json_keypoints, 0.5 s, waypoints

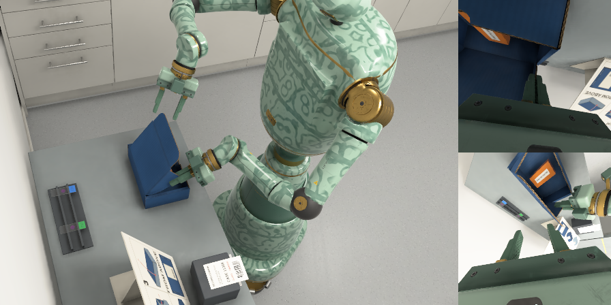R 492 -56 300, 45 32 -83, -82 51 -25, 50. L 505 66 112, 88 -5 -46, 5 100 -1, 2. Base. Camera 886 837 1435, -36 -49 -80, -90 42 15
{"right": {"points": [437.4, -94.9, 400.1, 520.8, -74.4, 309.2, 463.0, -38.1, 291.6]}, "left": {"points": [398.6, 71.5, 167.8, 505.3, 76.7, 112.1, 504.2, 54.4, 112.3]}, "base": [0.0, 0.0, 0.000]}

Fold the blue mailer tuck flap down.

{"right": {"points": [499.2, -35.7, 387.9, 573.2, -28.2, 287.3, 507.2, -19.6, 264.1]}, "left": {"points": [399.2, 71.4, 167.3, 505.8, 75.6, 111.4, 504.8, 55.7, 111.6]}}
